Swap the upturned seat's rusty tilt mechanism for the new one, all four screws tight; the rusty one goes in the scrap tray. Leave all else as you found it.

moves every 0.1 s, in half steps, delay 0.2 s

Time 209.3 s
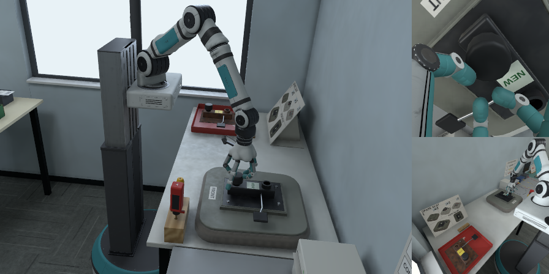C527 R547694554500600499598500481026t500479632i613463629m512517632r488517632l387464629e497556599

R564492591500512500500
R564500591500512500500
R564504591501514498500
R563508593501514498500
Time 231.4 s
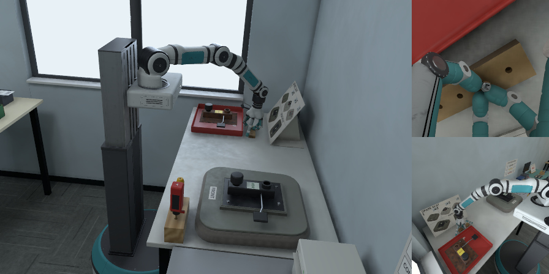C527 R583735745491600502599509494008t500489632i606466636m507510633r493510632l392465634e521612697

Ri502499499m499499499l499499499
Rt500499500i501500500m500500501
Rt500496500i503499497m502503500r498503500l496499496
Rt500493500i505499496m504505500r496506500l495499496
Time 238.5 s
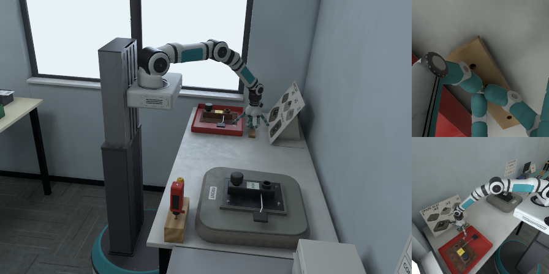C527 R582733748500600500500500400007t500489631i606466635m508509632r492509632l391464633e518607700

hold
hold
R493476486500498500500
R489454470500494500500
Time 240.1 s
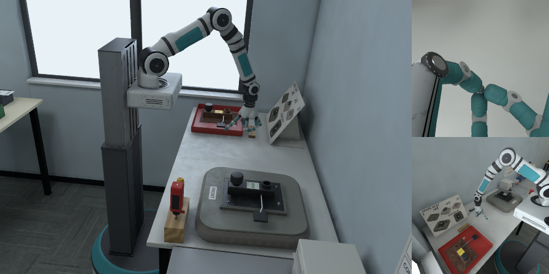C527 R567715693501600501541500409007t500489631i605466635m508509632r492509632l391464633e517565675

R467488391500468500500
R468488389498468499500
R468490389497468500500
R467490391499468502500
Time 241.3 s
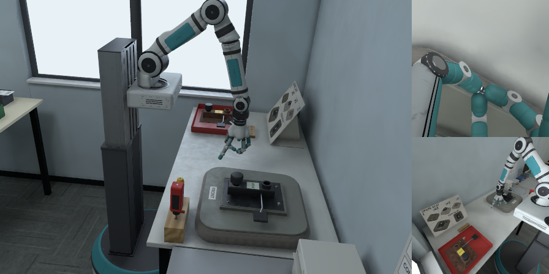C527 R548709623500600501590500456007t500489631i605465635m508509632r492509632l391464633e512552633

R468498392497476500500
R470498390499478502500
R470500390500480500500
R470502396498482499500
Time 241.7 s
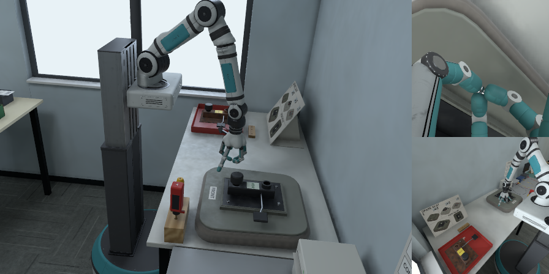C527 R541709600500600501596500473007t500489632i605465635m508509632r492509632l391464633e507552618

R475506416497486500500
R482508440499492502500
R492506469
hold
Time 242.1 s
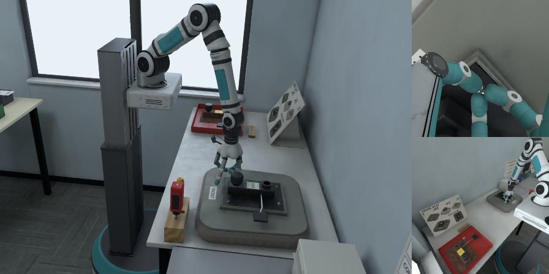C527 R536710580500600501599500485007t500489631i605465635m508509632r492509632l391464633e502554606

R499498502
hold
hold
hold
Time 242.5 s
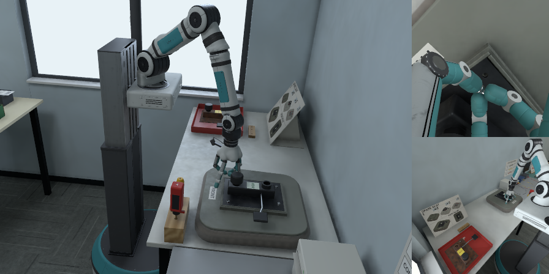C527 R535711577500600501599500485007t500489631i605465635m508509632r492509632l391464633e501556603

R499498502
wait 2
R499500502
hold
R499498502
R499506502498498499500
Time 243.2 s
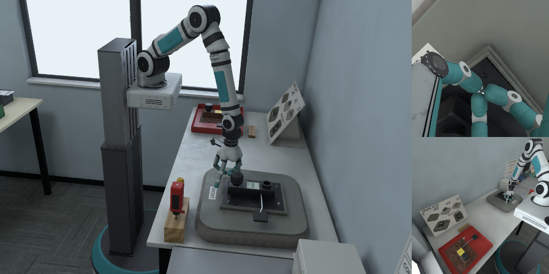C527 R535711577500600501599500485007t500489631i605465635m508509632r492509632l391464633e501556604

R499522502
R499532502
R499530502
R497522500
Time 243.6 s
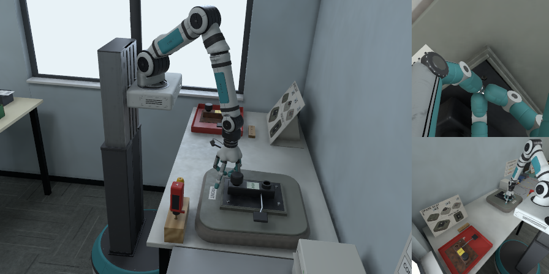C527 R535713578500600500599500486007t500489631i605465635m508509632r492509632l391464633e502557603

R497514500
R499508502
R499502502
hold
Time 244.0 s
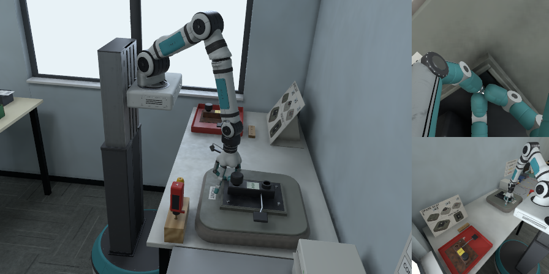C527 R535719578500600500599500486007t500489631i605465635m508509632r492509632l391464633e505561601

hold
Ri501500500
Rt500499501i502500499m500501500r501501500
Rt500496501i504499497m501504500r499504500l498499498
Rt500494501i506498495m502505500r498505500l496499497
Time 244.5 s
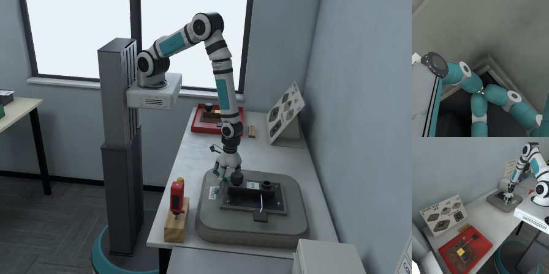C527 R535719578500600500599500486007t500489631i605465635m508509632r492509632l391464633e505562601

Rt500493501i506498495m502505500r498505500
Rt500494501
Rt500496502
Rt500497502
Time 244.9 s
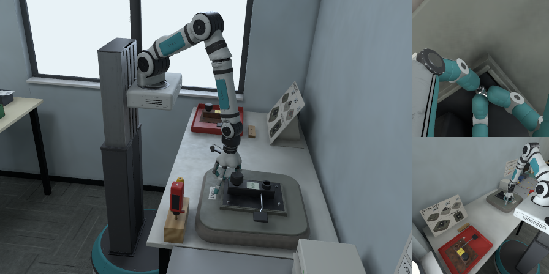C527 R535719578500600500599500486016t500484631i611464630m509513632r491513632l389464631e505562601

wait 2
Rt500502501m498497500r502497500
Rt500504501m497496500r502496500
Rr502496500
Rt500504500m497496500r503496500
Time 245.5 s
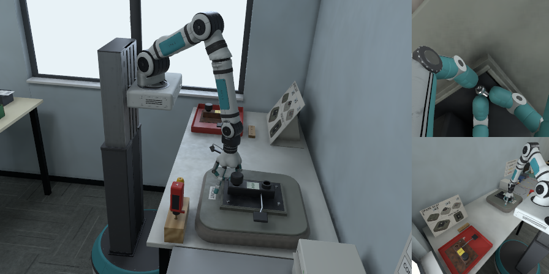C527 R535719578500600500599500486019t500482632i613463629m510514632r490514632l387463629e505562601

Rt500505500m497496500r503496500
Rt500505500m500500499r500501500
Rt500504500m500501499
Rt500505501
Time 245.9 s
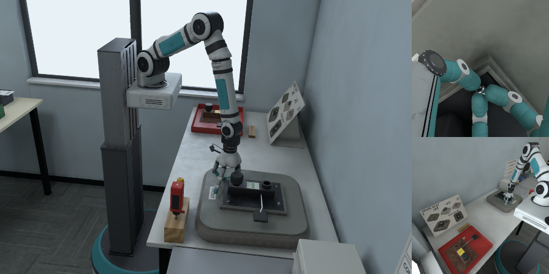C527 R535719578500600500599500486009t500487632i613463629m508510633r492509633l387463629e505562601

Rt500504501r500501500
Rt500499500r501500500
Rt500499499i498501502m499499499r502498499l502501502
Ri496501504l504501504
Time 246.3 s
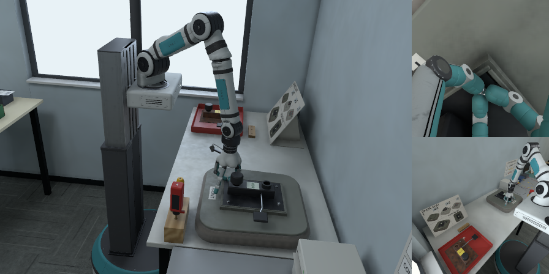C527 R535719578500600500599500486007t500493633i613463629m508511632r491511633l387463629e505562601

Ri495502504m498499499l505502505
Rt500501500i497501503
Rl501500501
Ri498501502m498500500
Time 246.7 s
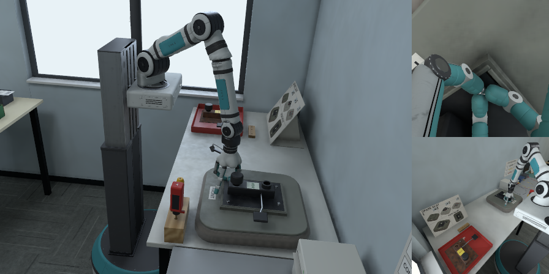C527 R535719578500600500599500486007t500491632i610464632m508510632r492510632l390464632e505562601

Ri499500500
R497500500
hold
R494498500i499500501
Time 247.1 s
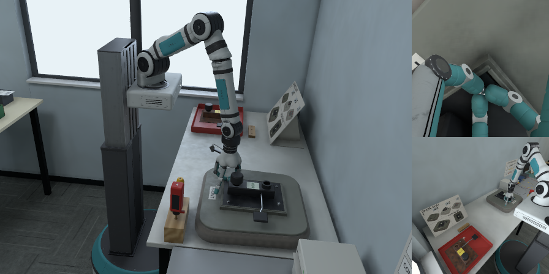C527 R535719578500600500599500486007t500492632i607465635m508510632r492510633l392465633e505562601

R493498502
R493500502
hold
R497500500
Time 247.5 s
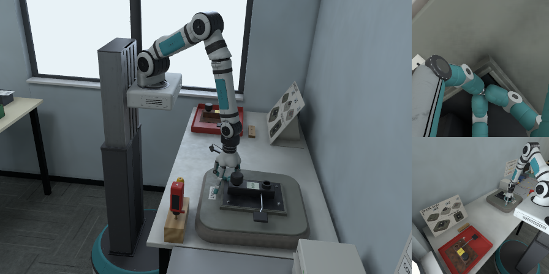C527 R535719578500600500599500486007t500492632i607465635m508510633r492510633l391465633e505561601

hold
hold
Rm499499500r501500500
Rm500499500r501500500
Rt500499500m500501500r500501500
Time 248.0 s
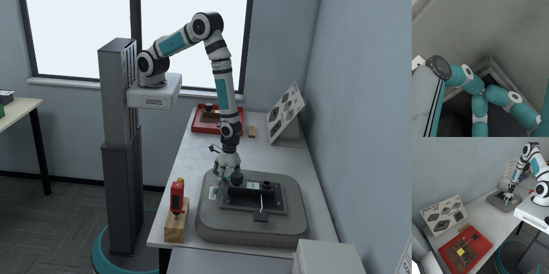C527 R534719578500600500599500486007t500492632i606465635m508510633r492510633l391465633e505561601

Rm501501500r499501500
Rt500498500m501502500r499502500
Rt500498500m501502500r499502500
Rt500493500m504505500r496505500
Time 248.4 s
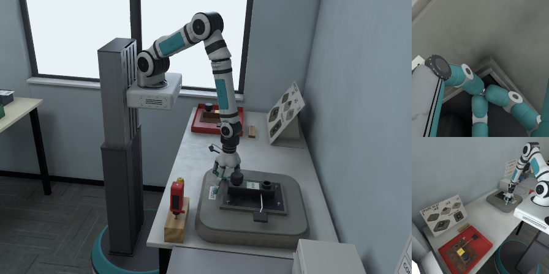C527 R534719578500600500599500486008t500492631i606465635m508511633r491511632l391465633e505561601

Rt500489501i504499497m504506500r496506500l498499498
Rt500489501i505499496l497499497
Ri505499496m501502500r499502500l497499497
Rt500496502i503499497l496499496
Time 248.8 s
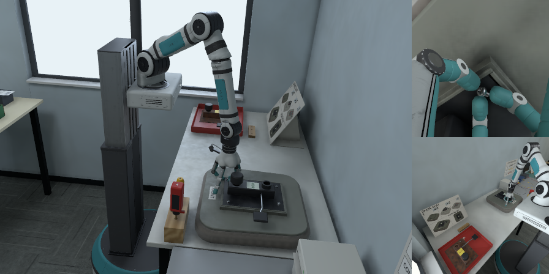C527 R534719578500600500599500486021t500484631i608465633m512515632r488515632l391464633e505562601

Rt500502501
Ri502499498
Rt500503500i503499497m499500501r501500501l497499497
hold
R499496502
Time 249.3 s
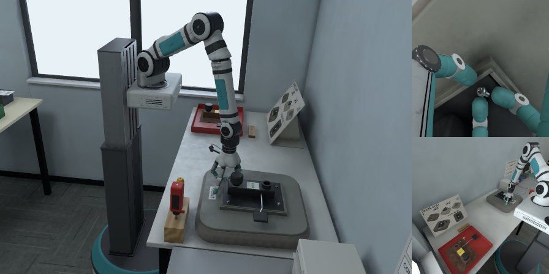C527 R534719578500600500599500486024t500481633i610464631m512516632r488516632l391464632e505562601

R499492502
R497486500m500499500
R497484500r501499500
R503484505500502500500m499498500r501498500
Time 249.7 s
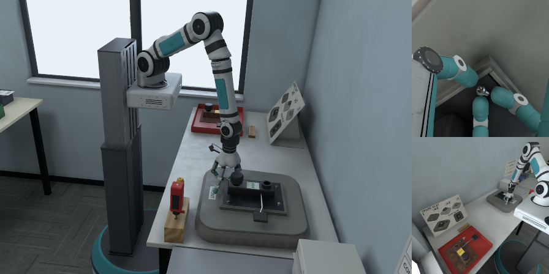C527 R534718578500600500599500486023t500482633i612464630m511516633r488516633l391464632e504561601

R511490518500510500500
R516494524500524500500
R516494524500542500500
R513494519500554500500
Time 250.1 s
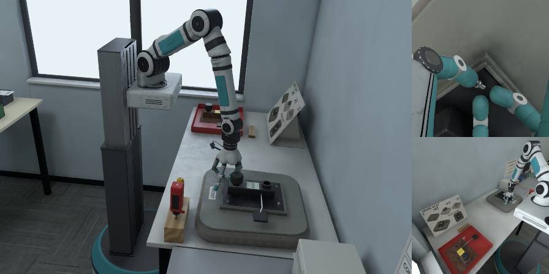C527 R535716579500600500598500483021t500482633i612464630m511515633r489515633l391464632e504559603

R510494513500560500500
R506494508500562500500
R500496503500562500500
R496496499500562500500
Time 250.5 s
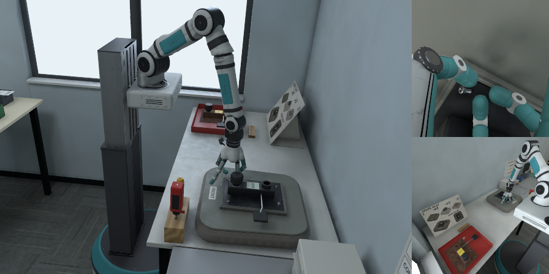C527 R539715584500600500586500448020t500482633i612464630m510514633r489515633l391464632e506558606

R494496495500562500500
R491494489500560500500
R487494484500558500500
R486494480500546500500
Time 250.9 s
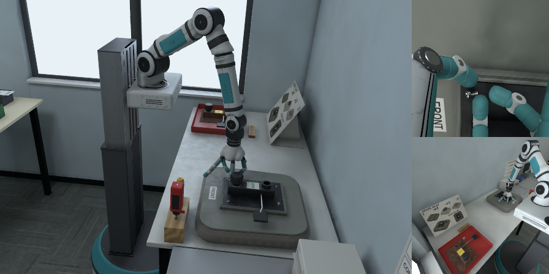C527 R539714583499600500553500415020t500482633i612464630m510514633r489515633l391464632e505558606

R484494476500528500500
R486496480498514499500
hold
R496498499500500500500
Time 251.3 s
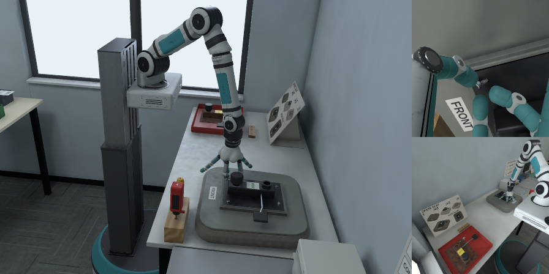C527 R536713579499600500522500403020t500482633i612464630m510514633r489515633l391464632e503557604

hold
hold
R496510499
R494520498501500498500
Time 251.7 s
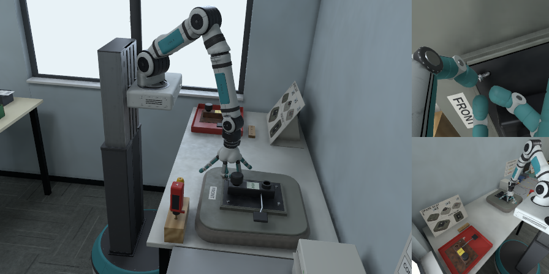C527 R535713578500600500520500402020t500482633i612464630m510514633r489515633l391464632e503557603

R496522499
R498518499
R499516502
R500512500
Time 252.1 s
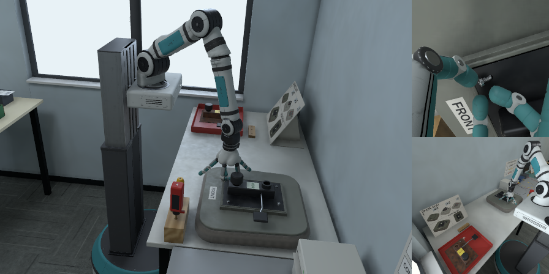C527 R535717577500600501520501402020t500482633i612464630m510514633r489515633l391464632e504560602

hold
hold
R499504502
hold
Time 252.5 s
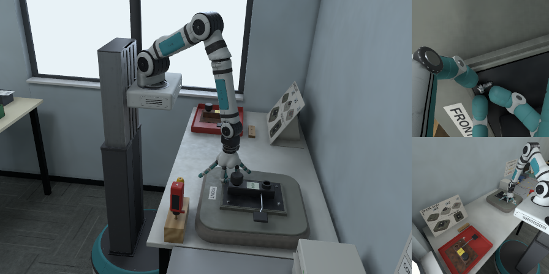C527 R535719577500600500520500402019t500482632i612464630m510514633r489514632l391464632e505562601

hold
Rt500503501i501500499m498497500r502498501
Rt500504501m497496500r503497501
Rt500505500m497496500
Rt500505500m497496500r503496500
Rt500505500m497496500r503496500
R497504503t500499500m500499500r503497500
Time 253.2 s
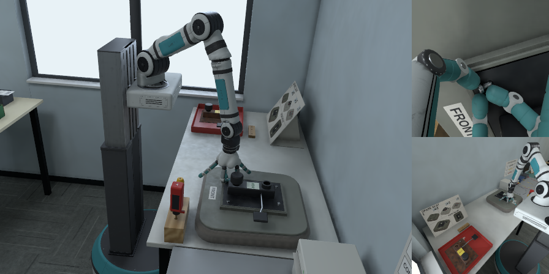C527 R535719577500600500520500402013t500486633i611464631m508511633r491512633l391464632e505562601

Rt500499500r503497501
Rt500502499m499498499r501500499
Ri500500499l499500499
Ri499500500
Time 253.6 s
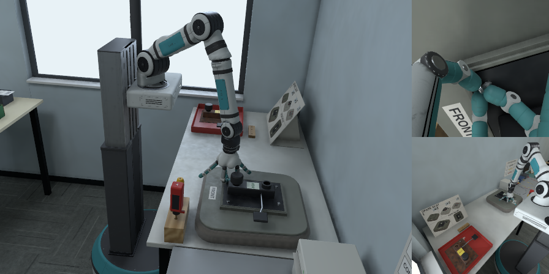C527 R535719577500600500520500402008t500487633i611464631m507510633r493508633l391464632e505562601

Ri499500500l500501500
hold
hold
R494502500
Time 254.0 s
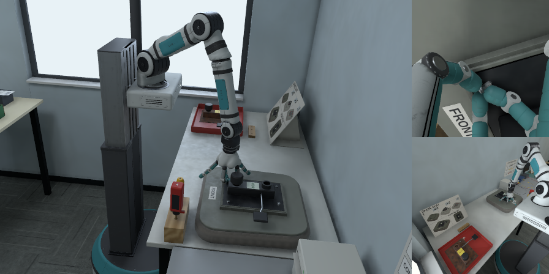C527 R535719577500600500520500402007t500489632i606465635m507510633r493509632l392465634e505562601

hold
R494502500
hold
hold
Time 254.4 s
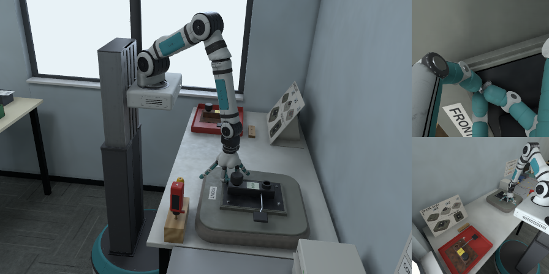C527 R535719577500600500520500402007t500489633i605466636m507509633r493509632l394466636e505562601

R497500500
R500500500
R502498501
R502498501
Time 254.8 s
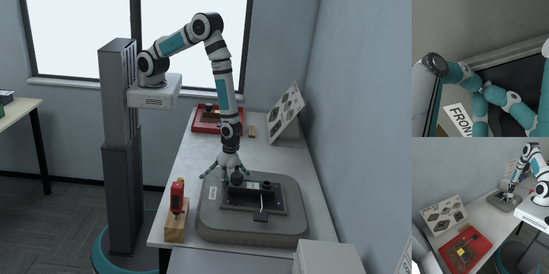C527 R535719577500600500520500402007t500489633i605466636m507509633r493510632l394466636e505562601

R502498501
R502498501i504499497m499498499r500499500l497498497
R502496501
R502496501r500499499
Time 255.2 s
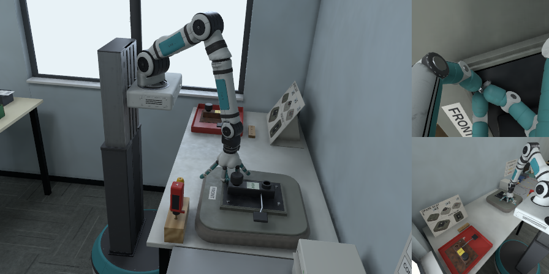C527 R535719577500600500520500402007t500488633i605466636m507510633r493510632l394466636e505562601

Rr501499499
hold
hold
R494498500
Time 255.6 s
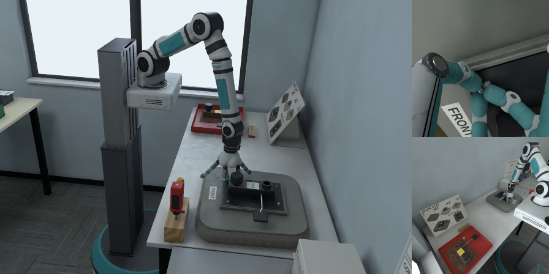C527 R536718577500600500520500402008t500489633i608465633m507510633r492509633l395466636e505562601

R490500499
R492504501
R496506502
hold
